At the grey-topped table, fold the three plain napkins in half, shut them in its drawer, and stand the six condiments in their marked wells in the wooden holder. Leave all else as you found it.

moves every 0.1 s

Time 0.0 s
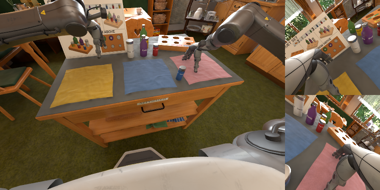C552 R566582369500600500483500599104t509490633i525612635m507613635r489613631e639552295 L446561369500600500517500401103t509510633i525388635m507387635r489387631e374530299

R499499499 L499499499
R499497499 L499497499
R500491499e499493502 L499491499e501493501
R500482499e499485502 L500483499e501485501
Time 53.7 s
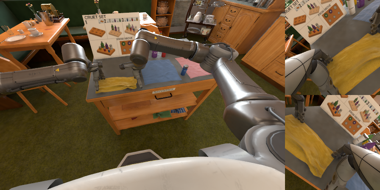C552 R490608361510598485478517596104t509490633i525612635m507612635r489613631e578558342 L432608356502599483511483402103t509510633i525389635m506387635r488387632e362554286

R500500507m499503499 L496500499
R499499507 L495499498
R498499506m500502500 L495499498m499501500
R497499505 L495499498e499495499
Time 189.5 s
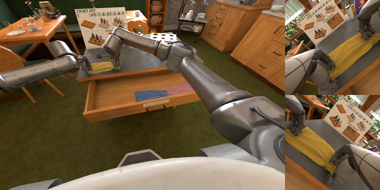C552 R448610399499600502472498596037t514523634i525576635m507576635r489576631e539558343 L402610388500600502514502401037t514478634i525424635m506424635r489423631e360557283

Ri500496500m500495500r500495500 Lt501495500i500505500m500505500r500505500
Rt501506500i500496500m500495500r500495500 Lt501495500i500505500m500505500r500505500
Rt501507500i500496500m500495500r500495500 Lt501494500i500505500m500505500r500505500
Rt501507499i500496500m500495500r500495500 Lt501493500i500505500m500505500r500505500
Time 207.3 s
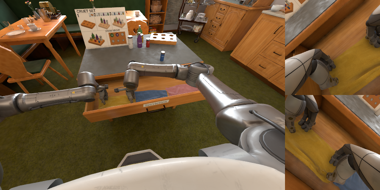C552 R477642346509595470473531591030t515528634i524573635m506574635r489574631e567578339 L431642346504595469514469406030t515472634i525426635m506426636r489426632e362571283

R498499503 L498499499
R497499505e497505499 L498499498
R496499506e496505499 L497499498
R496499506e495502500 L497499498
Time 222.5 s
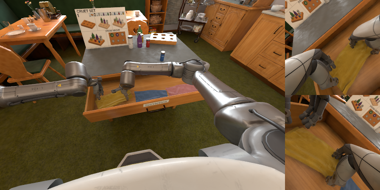C552 R467642355506599487458514590073t513518634i525607636m507609635r489608631e562575341 L429625344504596472514472405029t515472634i525426635m506426636r489426632e358560280

R507500490497506499500
R506500490497506499500
R506500491498505499500
R505500492498504499500
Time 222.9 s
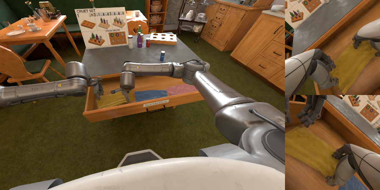C552 R469641352506599485465516592073t513518634i525607636m507609635r489608631e562575341 L428625344504596472514472405029t515472634i525426635m506426636r489426632e358560280

R505500492498504499500
R505500492498504499500
R504500492499504499500
R504500492499504499500
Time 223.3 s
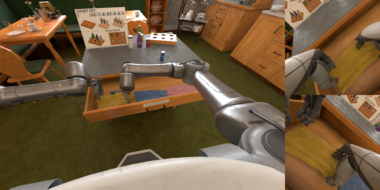C552 R470641349506598483471518594073t513518634i525607636m506608635r489608631e562576341 L428625344504596472514472405029t515472634i525426635m506426636r489426632e358560280

R504500492499504500500
R504500493499503500500
R503501496499502500500
hold
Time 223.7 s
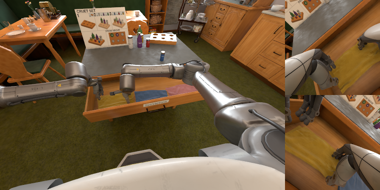C552 R471641348505598483474518595073t513518634i525607636m507608635r489608631e562576341 L428625344504596472514472405029t515472634i525426635m506426636r489426632e358560280

hold
R501498498
R501495498
R501491499e500500500
R501488500
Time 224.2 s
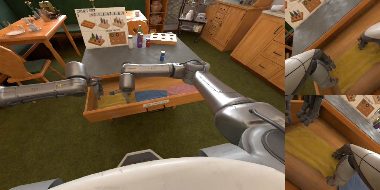C552 R471639347505598482474519595073t513518634i525607636m506607636r489608631e562575341 L429625344504596472514472405029t515472634i525426635m506426636r489426632e358560280

R502486500
R502483500
R503480502
R505477503
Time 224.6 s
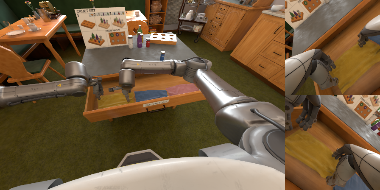C552 R471633348505598482474519595073t513518634i525607636m506607636r489608631e563572342 L428625344504596472514472405029t515472634i525426635m506426636r489426632e358560280

R507474504
R507471505
R508468506
R509468506
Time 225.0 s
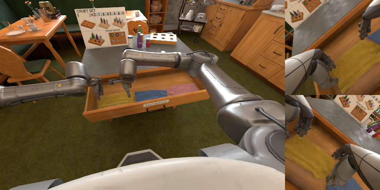C552 R474622350505598482474519595073t513518634i525607636m506607636r489608631e566565343 L428625344504596472514472405029t515472634i525426635m506426636r489426632e358560280

R506478504
hold
hold
hold
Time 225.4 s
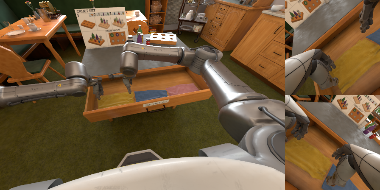C552 R475616351505598482474519595073t513518634i525607636m506607636r489608631e567561343 L428625344504596472514472405029t515472634i525426635m506426636r489426632e358560280

hold
hold
R501497499 L501497499
R501493499e500498499 L501492499e501493501
R501485499e500490499 L501485499e501486501
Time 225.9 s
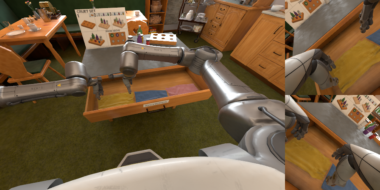C552 R475617351505598482474519595073t513518634i525607636m506607636r489608631e567563343 L429625344504596472514472405029t515472634i525426635m506426636r489426632e358561279

R501478499e500481500 L501478499e501479501
R501473499e500477500 L501474499e501477502
R501470500e500474500 L501470500e500474502
R501471499e500475500 L501471500e501474501
